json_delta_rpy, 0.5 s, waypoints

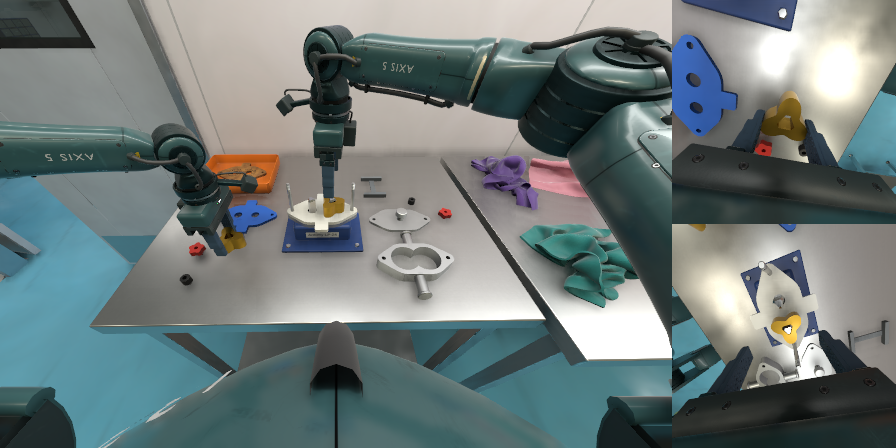R 514 11 175, 0 1 -100, 100 -8 0, 91. L 433 241 69, 0 0 -100, -100 -1 0, 52. Base. Head 0 45. Camera 111 1 436, 71 0 -70, 0 -100 0

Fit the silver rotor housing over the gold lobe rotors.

{"right": {"position": {"x": -51.0, "y": -96.7, "z": -7.0}, "rotation": {"roll": 0.1, "pitch": -0.3, "yaw": -8.0}, "grip": 1.00}, "left": {"position": {"x": 27.2, "y": -55.0, "z": 95.7}, "rotation": {"roll": 0.0, "pitch": -0.1, "yaw": 0.0}, "grip": 0.38}, "base": {"forward": 0.0, "left": -0.1, "turn_left": 0.0}}
